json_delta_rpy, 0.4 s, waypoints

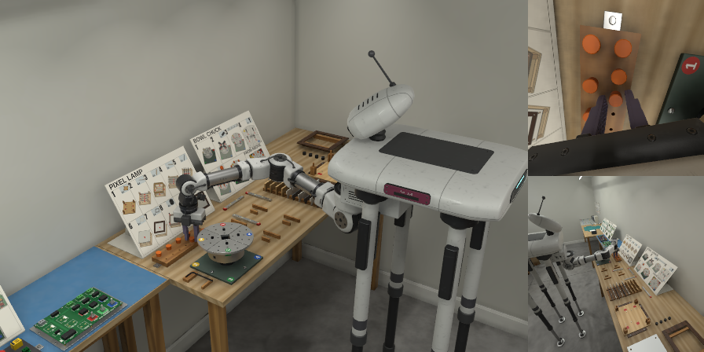R 794 217 896, 0 -1 -100, -94 -34 0, 28. Base. Camera -488 1559 2063, 51 -73 -45, -82 -57 -2

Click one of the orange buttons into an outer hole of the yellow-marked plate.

{"arm": {"position": {"x": 0.2, "y": 1.4, "z": -1.0}, "rotation": {"roll": 0.0, "pitch": -0.1, "yaw": 0.0}, "grip": 0.00}, "base": {"forward": -0.2, "left": 0.3, "turn_left": 0.0}}
